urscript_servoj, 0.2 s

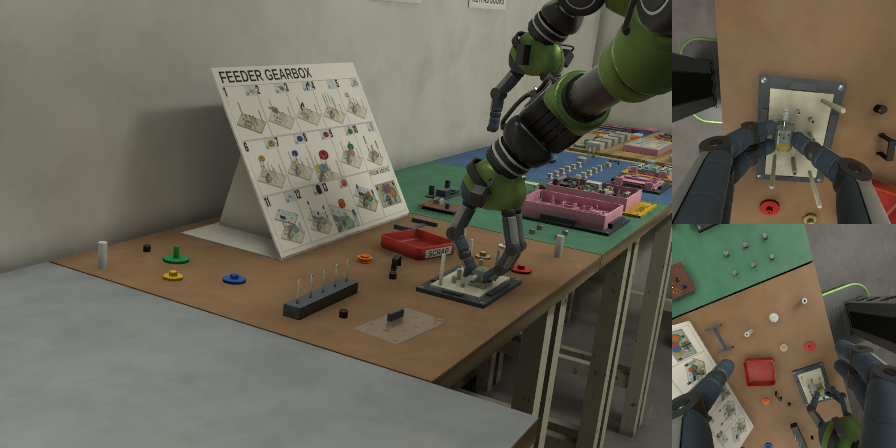R joints -4 -24 117 -15 -56 -156, 372 -223 206, -1 0 -100, -97 26 1, 109, tips 0 -64 146, 12 62 146, -12 62 146. L joints -51 -9 75 -44 -48 -105, 332 8 36, 1 2 -100, 100 0 1, 14, tips 0 16 145, 12 -16 146, -12 -15 146. Torso joints 844. Base. Camera -87 1169 391, 48 -84 -25, -86 -51 9
servoj([-0.0773, -0.4218, 2.0496, -0.2629, -0.9802, -2.7311]) # right
rq_move(34) # right
set_thumb([0.000, -0.064, 0.146]) # right
set_index([0.012, 0.062, 0.146]) # right
set_middle([-0.012, 0.062, 0.146]) # right
servoj([-0.8826, -0.1494, 1.3122, -0.7626, -0.8337, -1.8320]) # left
rq_move(226) # left
set_thumb([0.000, 0.016, 0.145]) # left
set_index([0.012, -0.016, 0.146]) # left
set_middle([-0.012, -0.015, 0.146]) # left
set_torso([0.844])
set_base([0.000, 0.000, 0.0000])

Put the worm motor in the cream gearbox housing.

rq_move(33) # right
set_index([0.012, 0.063, 0.146]) # right
set_middle([-0.012, 0.063, 0.146]) # right
servoj([-0.8818, -0.1425, 1.2876, -0.7739, -0.8208, -1.8156]) # left
rq_move(255) # left
set_thumb([0.000, 0.009, 0.143]) # left
set_index([0.012, -0.010, 0.145]) # left
set_middle([-0.012, -0.009, 0.144]) # left
